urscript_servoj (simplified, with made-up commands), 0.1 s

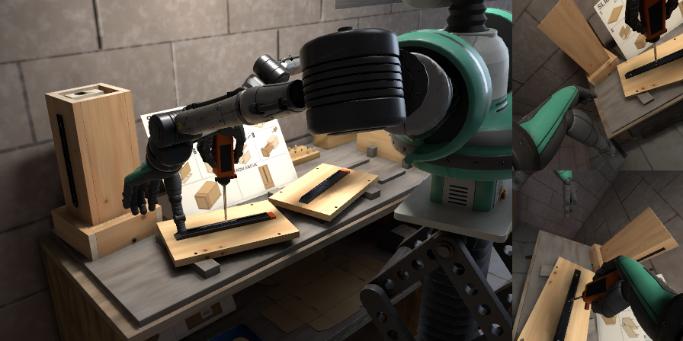R joints 89 12 -90 96 57 -61 44, 458 152 1052, 7 0 -100, 70 71 5, 36, tips 4 18 123, 22 67 125, 5 71 126, -12 75 122, -28 82 110. L joints 34 111 -47 121 98 -34 2, 395 398 1039, -1 -1 -100, -97 26 1, 96, tips 15 12 123, 21 -106 124, 4 -106 125, -13 -107 122, -28 -104 102. Torso joints 340. Base. Camera -207 944 1454, 54 -75 -38, -82 -58 -3
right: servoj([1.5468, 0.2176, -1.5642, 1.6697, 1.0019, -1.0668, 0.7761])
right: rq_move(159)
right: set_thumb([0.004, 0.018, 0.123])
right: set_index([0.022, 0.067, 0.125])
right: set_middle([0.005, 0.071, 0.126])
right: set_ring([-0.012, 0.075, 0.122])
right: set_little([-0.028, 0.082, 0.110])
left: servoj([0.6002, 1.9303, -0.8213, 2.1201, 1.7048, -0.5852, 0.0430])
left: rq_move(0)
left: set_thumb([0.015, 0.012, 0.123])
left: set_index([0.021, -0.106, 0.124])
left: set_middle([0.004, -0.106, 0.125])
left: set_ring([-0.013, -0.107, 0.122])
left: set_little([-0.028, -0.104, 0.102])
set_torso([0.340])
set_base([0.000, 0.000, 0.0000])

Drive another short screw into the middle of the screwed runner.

right: servoj([1.5462, 0.1985, -1.5739, 1.6624, 0.9683, -1.0961, 0.8304])
right: rq_move(199)
right: set_thumb([0.006, 0.041, 0.119])
right: set_index([0.021, 0.058, 0.123])
right: set_middle([0.005, 0.064, 0.124])
right: set_ring([-0.013, 0.073, 0.121])
left: servoj([0.6008, 1.9309, -0.8224, 2.1200, 1.7061, -0.5844, 0.0415])
set_base([0.000, 0.000, 0.0004])
